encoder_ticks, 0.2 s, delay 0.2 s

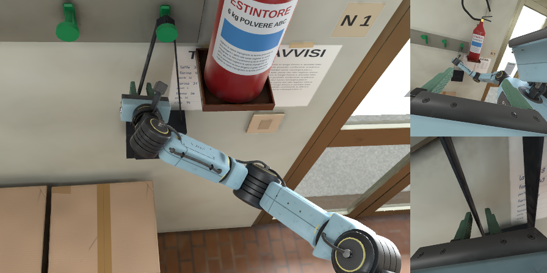R joints 32 44 2 86 -23 -89 -114, 465 -697 1323, 15 -92 -37, -98 -10 -15, 30. L joints 67 31 -11 118 -58 72 -5, 304 92 1628, -12 -99 -7, -99 12 1, 110. Torso joints 550. Camera 432 -22 2224, -12 -51 -85, -99 2 13
2413,2548,2073,3025,1789,1033,748,30,2808,2404,1926,3392,1383,2866,1990,110,550

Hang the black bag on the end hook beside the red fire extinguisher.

2393,2529,2059,3100,1771,966,749,30,2807,2404,1927,3392,1384,2866,1990,110,550
